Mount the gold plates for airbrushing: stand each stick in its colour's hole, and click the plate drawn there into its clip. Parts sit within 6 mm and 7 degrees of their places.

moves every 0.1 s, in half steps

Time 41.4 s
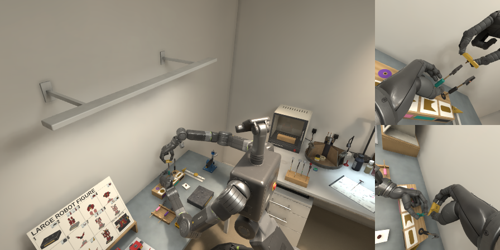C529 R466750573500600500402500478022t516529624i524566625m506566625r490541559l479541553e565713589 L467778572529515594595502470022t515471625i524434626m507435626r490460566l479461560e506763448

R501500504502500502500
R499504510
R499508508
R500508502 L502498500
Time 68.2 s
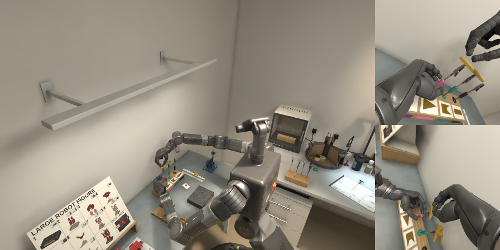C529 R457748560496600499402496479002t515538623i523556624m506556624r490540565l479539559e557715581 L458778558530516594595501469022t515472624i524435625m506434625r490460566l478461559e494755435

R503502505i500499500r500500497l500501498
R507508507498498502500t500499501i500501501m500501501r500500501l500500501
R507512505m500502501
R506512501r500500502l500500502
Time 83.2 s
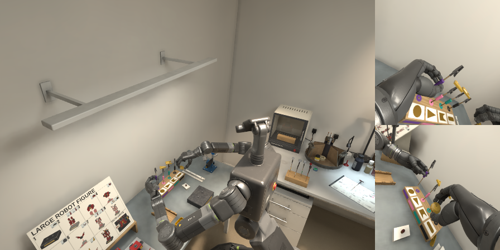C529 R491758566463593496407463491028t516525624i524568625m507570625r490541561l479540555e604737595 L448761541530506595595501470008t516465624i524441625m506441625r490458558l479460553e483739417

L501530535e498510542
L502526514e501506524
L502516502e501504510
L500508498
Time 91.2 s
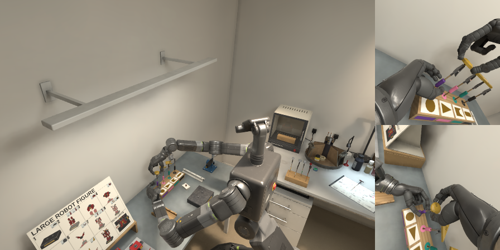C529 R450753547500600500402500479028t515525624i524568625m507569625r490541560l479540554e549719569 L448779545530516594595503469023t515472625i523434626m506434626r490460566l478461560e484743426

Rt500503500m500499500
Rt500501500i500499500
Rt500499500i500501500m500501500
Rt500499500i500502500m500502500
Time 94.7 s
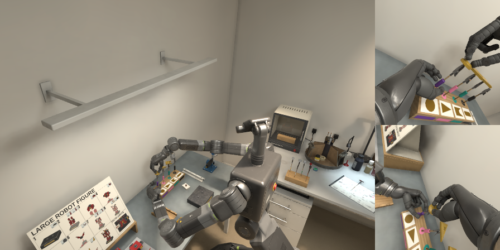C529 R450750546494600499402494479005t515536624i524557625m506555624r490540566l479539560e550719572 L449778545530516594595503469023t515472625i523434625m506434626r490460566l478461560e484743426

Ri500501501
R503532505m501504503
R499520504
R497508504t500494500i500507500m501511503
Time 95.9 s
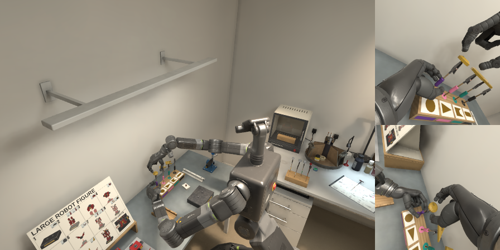C529 R449748546499600500402499479039t515520624i524574626m507575625r490540566l479539560e548716570 L448779545530516594595503469023t515472625i523434626m506434626r490460566l478461560e484743426

R502496500
hold
hold
hold
R496504499
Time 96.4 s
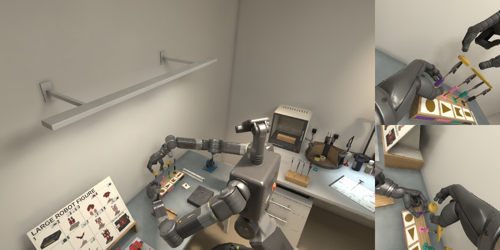C529 R449748546500600500402500479038t515520624i524573626m507574625r490540566l479539560e547716569 L448779545530516594595503469023t515472625i523434625m506434626r490460566l478461560e484743426

R492510499
R494516499502500500500
R500518500
R502518500
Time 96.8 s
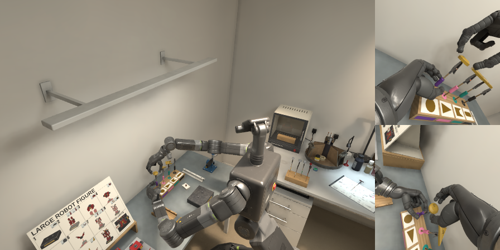C529 R448751546500600501402500479038t515520624i524573626m507574625r490540566l479539560e547716568 L448779545530516594595503469023t515472625i523434626m506434626r490460566l478461560e484743426

R504514501
R504508501
hold
R502498500
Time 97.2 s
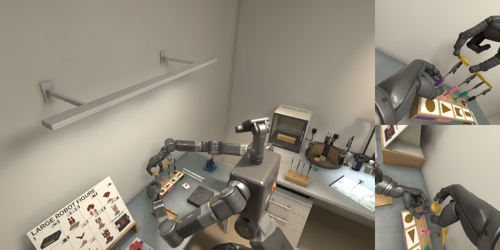C529 R448754546500600501402500479038t515520624i524573626m507574625r490540566l479539560e547718567 L448779545530516594595503469023t515472625i523434626m506434626r490460566l478461560e484743426

Rt500501500i500497500m500498500
Rt500507500i500495500m500492500
Rt500509500i500495500m500496500
Rt500504500i500494500m500496500
Rt500500499i500499500m500499500
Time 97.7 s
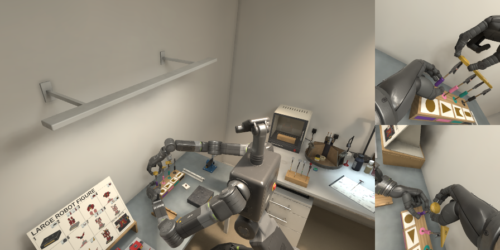C529 R448753546500600501402500479029t515524625i524569626m507569625r490540566l479539560e547718567 L448779545530516594595503469023t515472625i523434626m506434626r490460566l478461560e484743426

Rt500504499i500497499m500496499r500500498l500500499
Rt500506499r500500497l500500497
R506494501t500507499l501500497
R510492501r500500497
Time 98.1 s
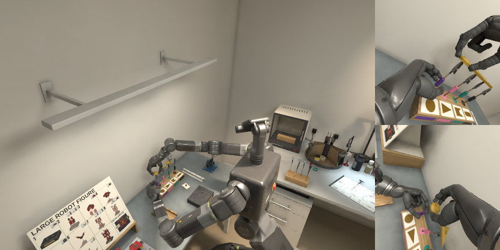C529 R448753546500600501402500479029t515525624i524568625m507568625r490540564l479539557e547718567 L448779545530516594595503469023t515472625i523434626m506434626r490460566l478461560e484743426

R512490504i499497500r500500497l501501498
R512490502l500500498
R508492501t501506499r500501497l500500498
hold
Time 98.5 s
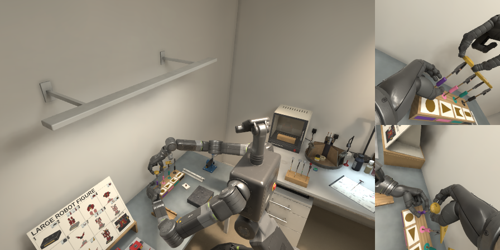C529 R449752546500600501402500479029t515525624i524568626m507568625r490541560l479540555e548718569 L448779545530516594595503469023t515472625i523434625m506434626r490460566l478461560e484743426

hold
Rr500501499l500501499
R502498500
R498504498
R494510497
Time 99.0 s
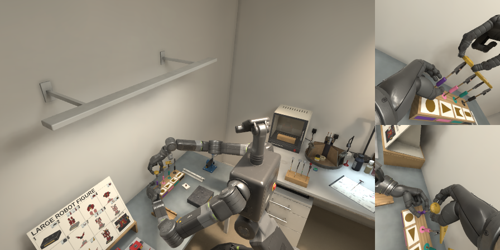C529 R449752546500600501402500479028t516525624i524568626m507568625r490542559l478540554e548718569 L448779545530516594595503469023t515472625i523434626m506434626r490460566l478461560e484743426

R502510498
R514504502t500505499i500498499 L503496496
R516500504t500502500i500499500m500499500 L497494481
Rt500499500i500501500m500501500 L493490465
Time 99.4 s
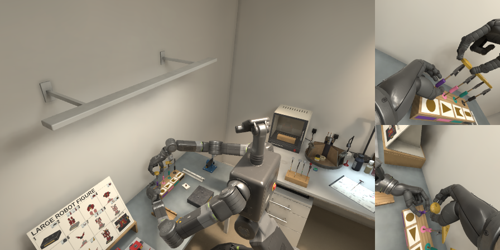C529 R450754546500600501402500479029t516524624i524568626m507568625r490542559l478540554e548719569 L448778543530516594595503469023t515472625i523434626m506434626r490460566l478461560e484743425

Rt500499500i500502500m500502500 L495482449493500505500
Rt500498500i500502500m500502500 L502476444486500510500t500502500i500498500m500498500
Rt500497500i500503500m500503500 L512476461484502512500t500508500i500492500m500492500
R504496501t500496500i500506500m500504500r500500501l500500501 L522478485484504512500t500509500i500492500m500492500
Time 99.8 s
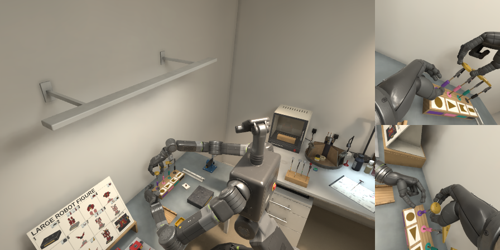C529 R450754546500600501402500479033t515522625i524571626m507571625r490542559l478540554e548719569 L447775534529524593595506469028t515474625i523432626m506432626r490460566l478461560e485741414

Ri500504500r500500502l500500502 L531478509486506510500
Rl500500503 L530480504486504512500
R502484500r500500502l500500503 L531478496482504516500e577582501
R502464500r500500502 L532476487475504521500
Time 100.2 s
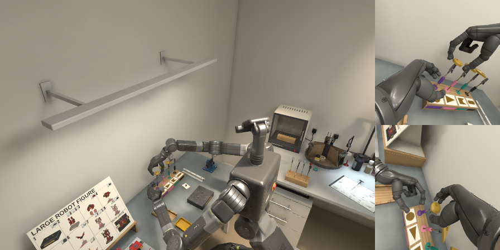C529 R450753546500600500402500479040t515519625i524575626m507574625r490542561l478540556e548719569 L453772534529536588593510465040t515481625i524426626m506426626r490460566l478461560e495753412

R512448502499502504500l500500502 L536470489472508524500
R527446510499506508500m500501500r500500502 L537470493472512526500
R549458521496514516500t500494500i500506500m500507500r500500502 L539474498476516527500
R570472530495520523500t500490500i500510500m500510500l501499501e578534576 L538476500478520527500
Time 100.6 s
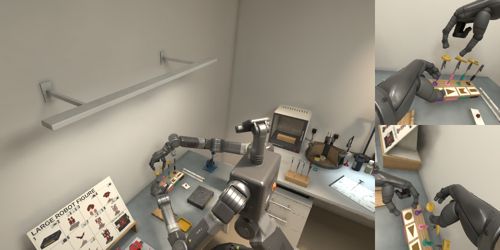C529 R454744548494600500402494483043t515518625i524576626m507576625r490542564l478540558e553718575 L460768531527557578588519456040t515481625i524426626m506426626r490460566l478461560e498755411

R586484537494524529500r500500502e598546579 L538480500480524525500
R591488542493526531500r500499501 L537480497482526526500
R592496548494530527500r500499501l500499501 L535482497482526526500
R593506556495532523500r500499501 L535484497484528526500
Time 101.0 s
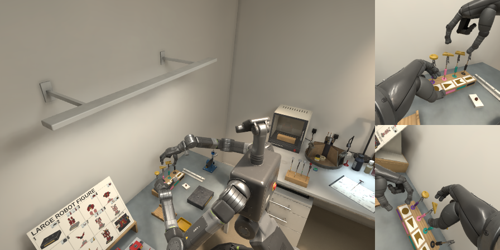C529 R470742556474597499403474502060t515509625i524584626m507584625r490541565l479539559e573728589 L467765531528571565575526439040t515481625i524426626m506426626r490460566l478461560e493749409

R589518568495536518500 L533486497486528524500
R586530577496538512500 L533486497488530525500
R577540582495538505500 L531488496490530525500
R566550586494536499500 L531488498492530525500
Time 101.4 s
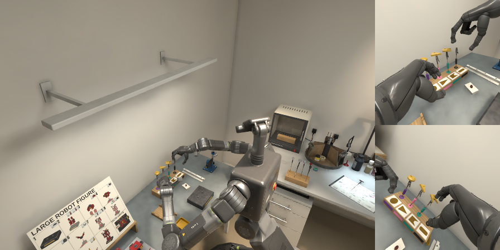C529 R487747571465594504410465527060t515509624i524584626m507584625r490540566l478539560e594736594 L473763529526581553556532424040t515481625i524426626m506426626r490460566l478461560e487742409

R554560589493534491500e563506511 L529492496495532523500
R542566589490532484500 L527492496497532524500
R526570583489528480500 L525494496499534524500
R516574573487522480500 L527494498499534522500
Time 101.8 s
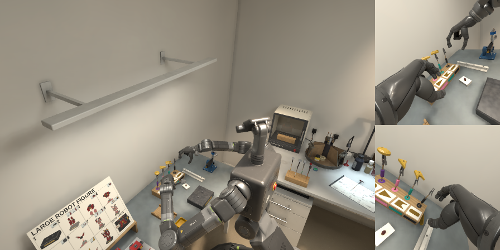C529 R496760588474597505416475548060t515509624i524584626m507584625r490540566l478539560e604737596 L478762529522586545532537413040t515481625i524426626m506426626r490460566l478461560e484737408

R502572553487516480500 L525494498499534522500
R493568531488510482500 L525494498501534522500
R484564512490504482500 L525496496501532520500
R477562503492500485500 L523496495499530518500
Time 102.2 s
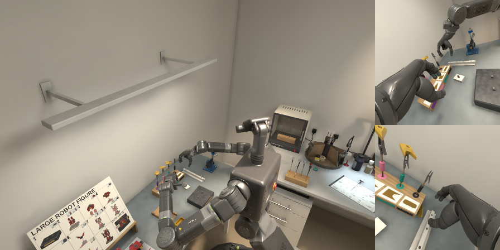C529 R495775596487599498418491556060t515509624i524584626m507584625r490540566l478539560e600739594 L482762528519590540506540408040t515481625i524426626m506426626r490460566l478461560e482734410

R476554497492500487500 L519494497500524514500
R482542495494500489500 L512496498501516510500
R488524496 L508498497501508506500
R496510499498500498500 L507498497499504504500
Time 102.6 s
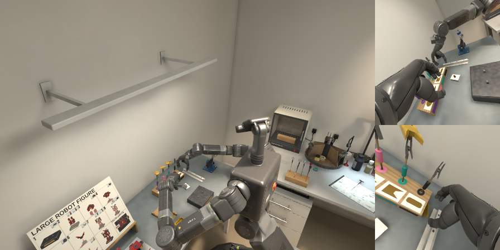C529 R492784595495600493417500556060t515509624i524584626m507584625r490540566l478539560e594741591 L485762528517591538491540409040t515481625i524426626m506426626r490460566l478461560e482734411

hold
hold
R500498498
hold
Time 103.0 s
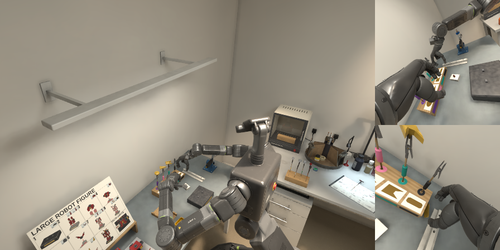C529 R491784595495600492417500556060t515509624i524584626m507584625r490540566l478539560e593741591 L485762527516591538490539409040t515481625i524426626m506426626r490460566l478461560e482734411

hold
hold
hold
R500498498
hold
L500498498
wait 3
R501514496
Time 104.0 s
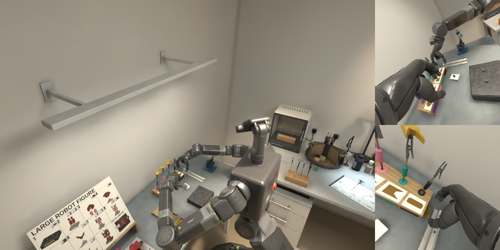C529 R491784595495600492417500556060t515509624i524584626m507584625r490540566l478539560e593741591 L485762527516591538490539409040t515481625i524426626m506426626r490460566l478461560e482734411

R501532496
R501542494
R501536496502500500500
R503532494e501506496
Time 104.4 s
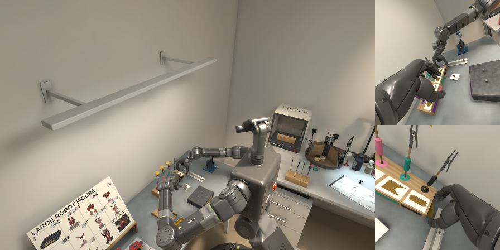C529 R491791594495600493417500556060t515509624i524584626m507584625r490540566l478539560e593744589 L485762527516591538490539409040t515481625i524426626m506426626r490460566l478461560e482734411

R505526495
R509516495
R516506490
R518500486
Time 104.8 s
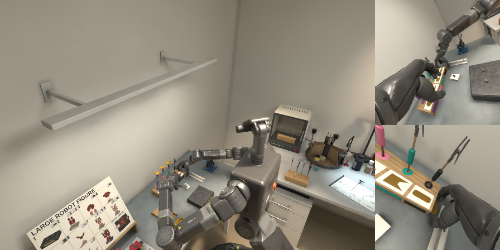C529 R492796594495600493417500556060t515509624i524584626m507584625r490540566l478539560e594745589 L485762527516591538490539409040t515481625i524426626m506426626r490460566l478461560e482734411

R522498487
R524498485
R529498482
R531498478
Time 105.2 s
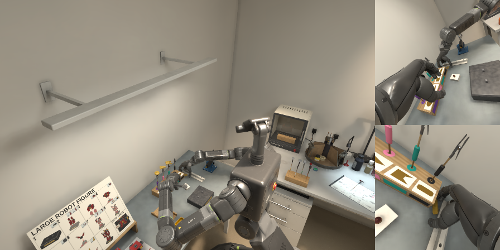C529 R497796590495600493417500556060t515509624i524584626m507584625r490540566l478539560e599746589 L485762527516591538490539409040t515481625i524426626m506426626r490460566l478461560e482734411

R531498480
R529498480
R529500480
R529498480
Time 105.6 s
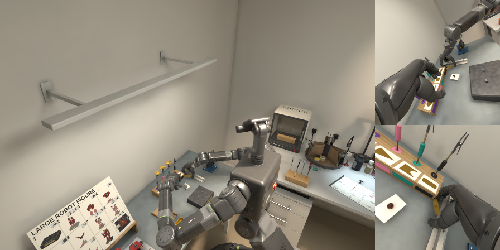C529 R503796586495600493417500556060t515509624i524584626m507584625r490540566l478539560e604746589 L485762527516591538490539409040t515481625i524426626m506426626r490460566l478461560e482734411

R531498480
R529496482
R527498484
R516498486
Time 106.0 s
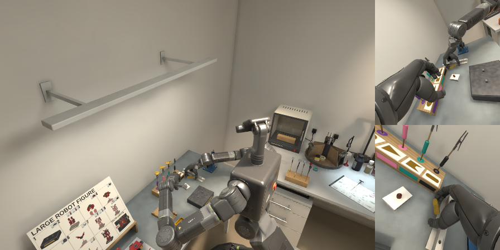C529 R508796583495600493417500556060t515509624i524584626m507584625r490540566l478539560e609747590 L485762527516591538490539409040t515481625i524426626m506426626r490460566l478461560e482734411

hold
R502498498
hold
hold
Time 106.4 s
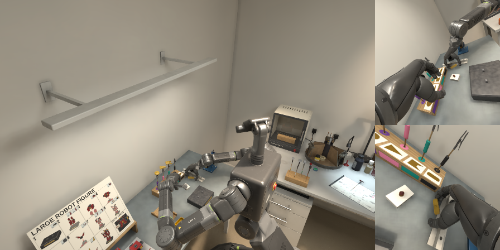C529 R509796582495600493417500556060t515509624i524584626m507584625r490540566l478539560e609747590 L485762527516591538490539409040t515481625i524426626m506426626r490460566l478461560e482734411

hold
R502482502503500505500
R499468504506500511500
R494464511512500516500
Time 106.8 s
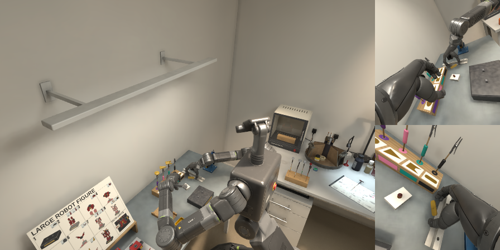C529 R508792583491599496417494556060t515509624i524584626m507584625r490540566l478539560e610747590 L485762527516591538490539409040t515481625i524426626m506426626r490460566l478461560e482734411

R487470518513500520500
R482476530518500527500
R479482533520500529500e521504497
R482488530518498527500
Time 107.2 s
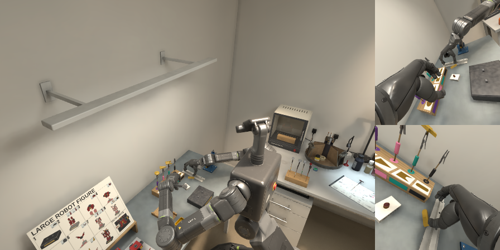C529 R504788589474596508420473554060t515509624i524584626m507584625r490540566l478539560e614747590 L485762527516591538490539409040t515481625i524426626m506426626r490460566l478461560e482734411

R484492524515498522500
R490504515510500514500
R495516509507500509500
R497522504
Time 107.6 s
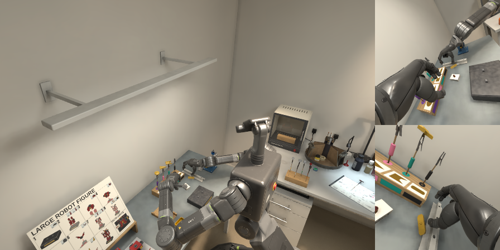C529 R502789592465593514422463551060t515509624i524584626m507584625r490540566l478539560e616749588 L485762527516591538490539409040t515481625i524426626m506426626r490460566l478461560e482734411

R502524500
R503514492495500505500
R504504488491502509500
R504504484488502512500
